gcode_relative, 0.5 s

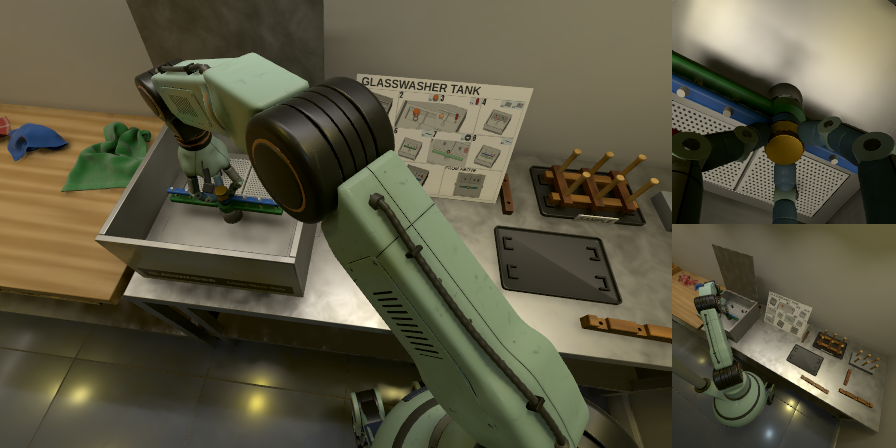R 509 391 175, 0 0 -100, 31 95 0, 24, tips 0 -20 145, 18 9 146, -17 11 145. Base. Head -8 58. Camera 40 200 736, 52 -7 -85, -14 -99 0

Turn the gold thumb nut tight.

G91 G1 X-0.2 Y-0.7 Z-0.2 A0.1 B0.4 C-55.7 S9.5
M100 (index) 0.8 0.7 0.9
M100 (middle) -0.9 0.3 0.9
